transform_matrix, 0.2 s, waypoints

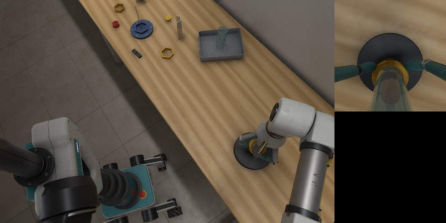R 612 -64 68, 0 0 -100, -6 100 0, 54, tips 0 -33 199, 30 16 200, -29 17 199. Base. Camera 338 -185 881, 1 40 -92, 96 -28 -11
matrix: -0.998 -0.059 -0.002 0.612 -0.059 0.998 0.001 -0.064 0.002 0.001 -1.000 0.068; gripper: 0.054; thumb: 0.000 -0.033 0.199; index: 0.030 0.016 0.200; middle: -0.029 0.017 0.199
base: 0.000 0.000 0.000

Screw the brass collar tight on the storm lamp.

matrix: -0.965 0.261 -0.003 0.612 0.261 0.965 0.003 -0.063 0.004 0.002 -1.000 0.069; gripper: 0.056; index: 0.030 0.017 0.199; middle: -0.030 0.018 0.199
